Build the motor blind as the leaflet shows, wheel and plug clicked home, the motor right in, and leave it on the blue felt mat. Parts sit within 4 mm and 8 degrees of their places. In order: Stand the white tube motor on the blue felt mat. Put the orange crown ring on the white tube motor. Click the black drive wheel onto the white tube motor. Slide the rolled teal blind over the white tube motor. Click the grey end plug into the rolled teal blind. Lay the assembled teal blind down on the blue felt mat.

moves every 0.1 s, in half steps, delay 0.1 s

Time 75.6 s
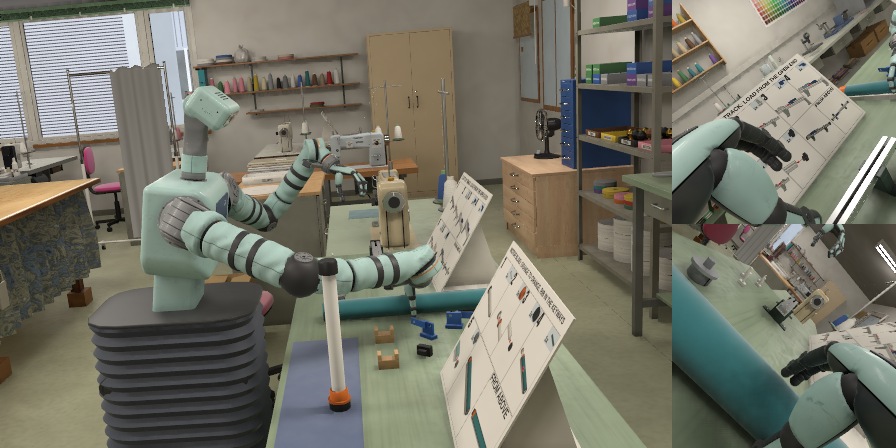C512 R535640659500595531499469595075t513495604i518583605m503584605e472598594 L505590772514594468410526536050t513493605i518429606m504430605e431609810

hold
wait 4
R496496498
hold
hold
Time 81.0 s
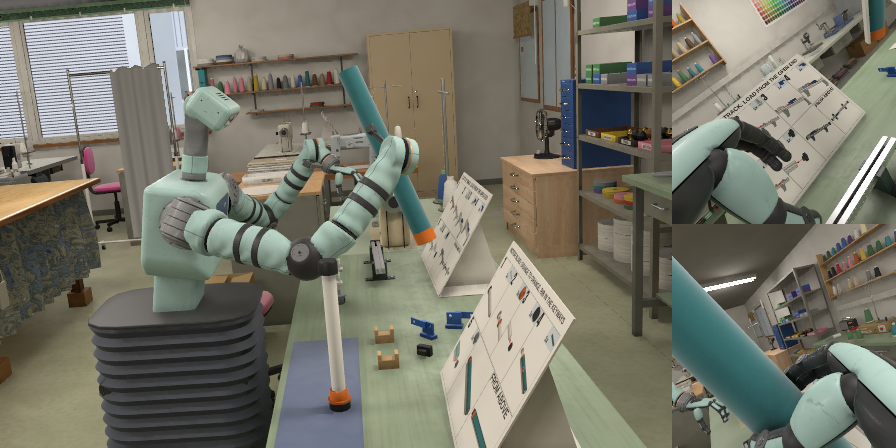C512 R527545660454528585583478552044t512509604i517565605m503566605e476589595 L505590772514594468410526536050t513493605i518429606m504430605e431609810

R502432498514528520500e496486490
R502434498514530520500
R502432500514530518500
R502432500514530518500
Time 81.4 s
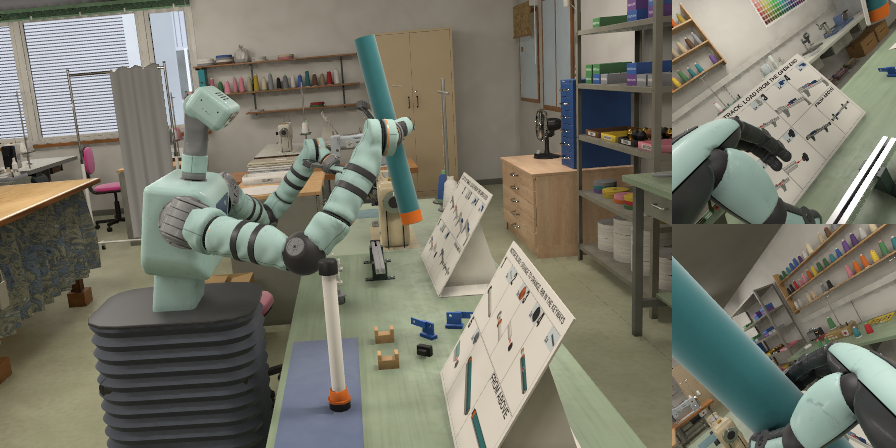C512 R528530660472513595595487530044t512509604i517565605m503566605e475585591 L505590772514594468410526536050t513493605i518429606m504430605e431609810

R500434500514528518500
R488444502512524516500
R474456506508520512500
R454472514504512506500
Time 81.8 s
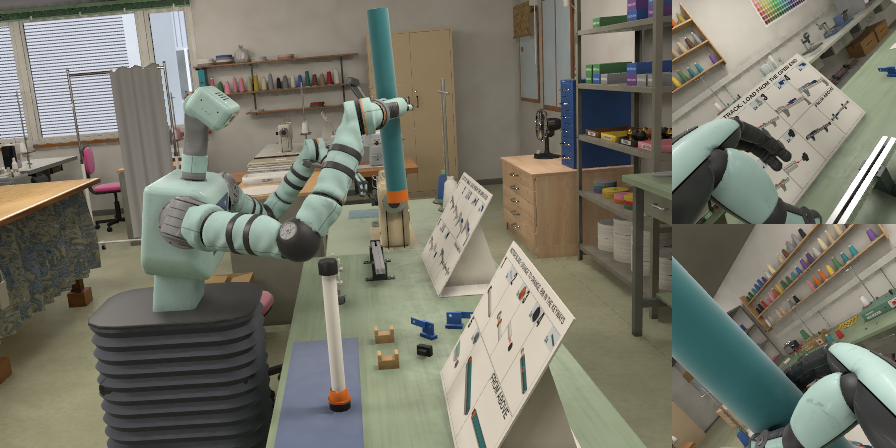C512 R528518661490502600599498510044t512509604i517565605m503566605e473577587 L505590772514594468410526536050t513493605i518429606m504430605e431609810

R436484518502506502500
R426494520
R426496520e486498482
R436496516500498500500
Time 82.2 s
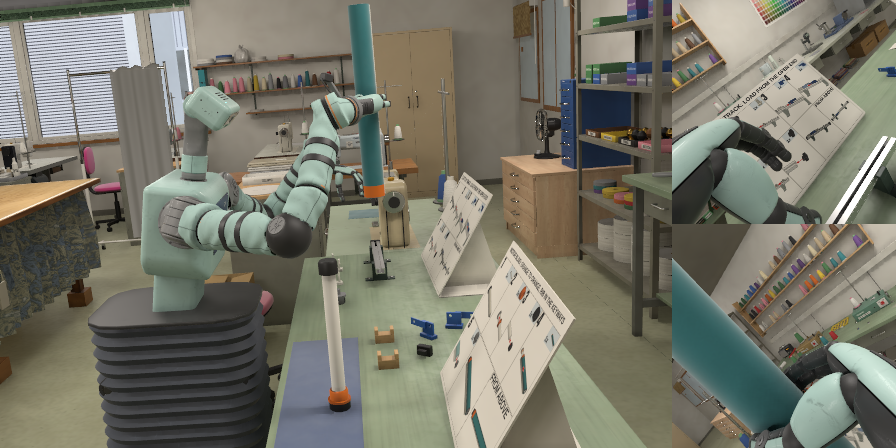C512 R515515666495500600600500505044t512509604i517565605m503566605e469573581 L505590772514594468410526536050t513493605i518429606m504430605e431609810

R450496512t504526495
R472498506
hold
hold
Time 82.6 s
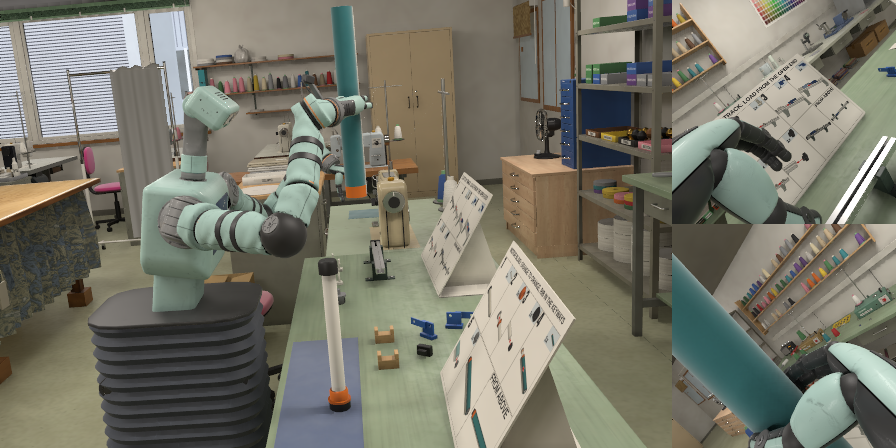C512 R506515668495500600600500505044t512509604i517565605m503566605e467572578 L505590772514594468410526536050t513493605i518429606m504430605e431609810

hold
hold
R496494500 B500496500
B499489500
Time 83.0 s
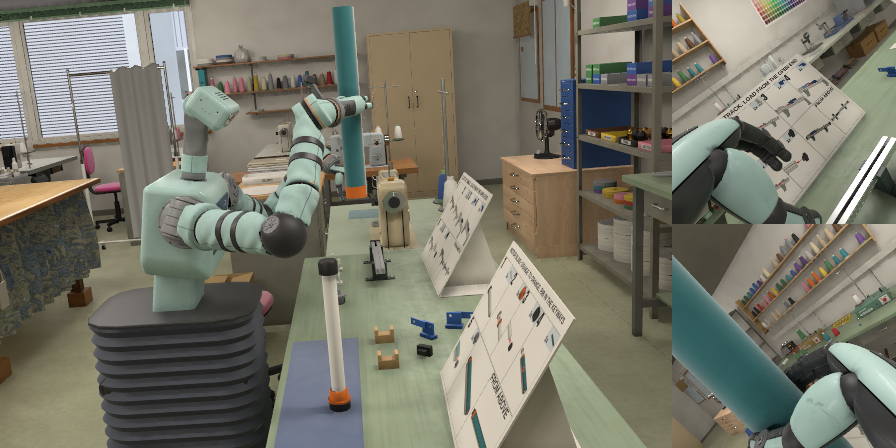C512 R507515668494500600600500506044t512509604i517565605m503566605e467572578 L505590772514594468410526536050t513493605i518429606m504430605e431609810

B497481500
B496472500
B496465500
B495458500
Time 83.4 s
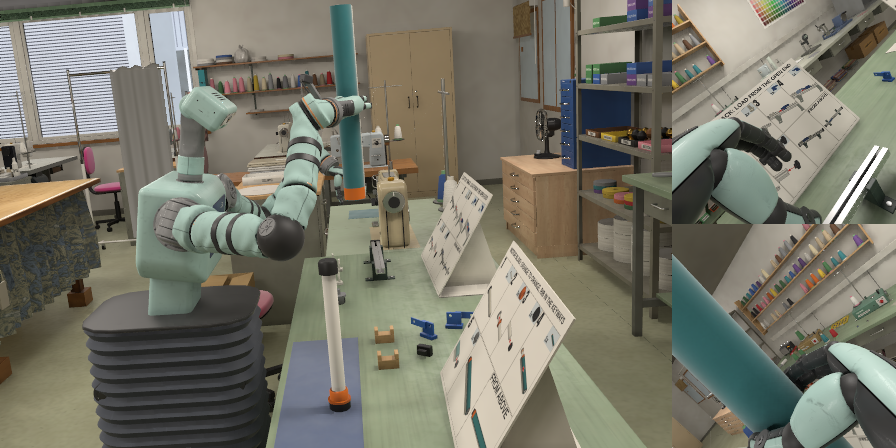C512 R505515659494500600600500506044t512509604i517565605m503566605e466572570 L503590763514594468410526536050t513493605i518429606m504430605e430609802

B494452500
B493447500
B492441500
B492437500
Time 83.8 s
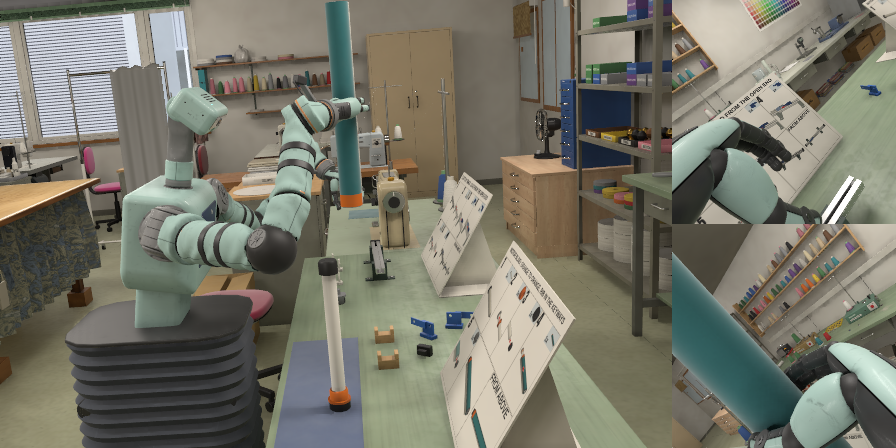C512 R503515637494500600600500506044t512509604i517565605m503566605e463572549 L501590740514594468410526536050t513493605i518429606m504430605e427609781

B492435500
B492432499
B491431499
B491431500
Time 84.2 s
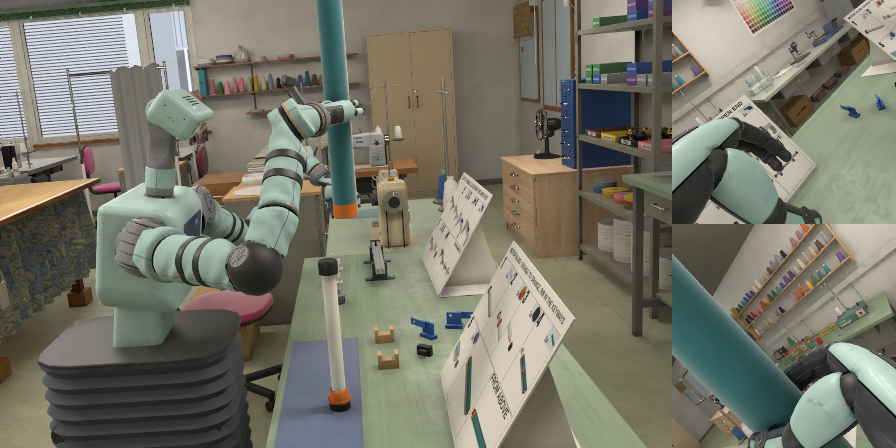C512 R499515607494500600600500506044t512509604i517565605m503566605e460572521 L497590711514594468411526536050t513493605i518429606m504430605e424609752

B492432500
B492434500
B492437500
B492441500
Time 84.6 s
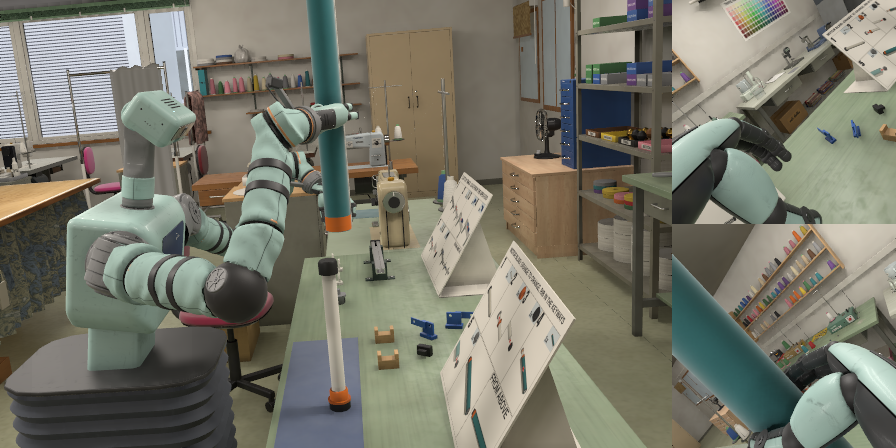C512 R495515576494500600600500506044t512509604i517565605m503566605e456572491 L493590680514594468411526536050t513493605i518429606m504430605e420609722

B493445500
R496496504 B494450500
B495456500
B495463500
